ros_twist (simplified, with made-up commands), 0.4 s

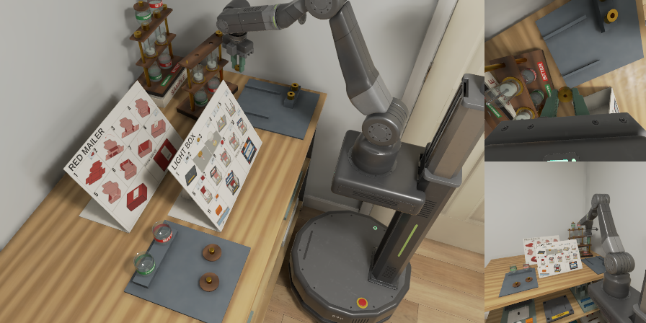R 615 -163 213, 0 0 -100, -94 35 0, 25. Base. Camera 162 1042 1165, 22 -61 -76, -94 -34 0

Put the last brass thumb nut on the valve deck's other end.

twist: {linear: {x: 0.160, y: 0.111, z: 0.132}, angular: {x: -0.01, y: 0.02, z: 1.87}}
gripper: {position: 0.000}
cmd_vel: {linear: {x: 0.000, y: 0.000}, angular: {z: 0.000}}
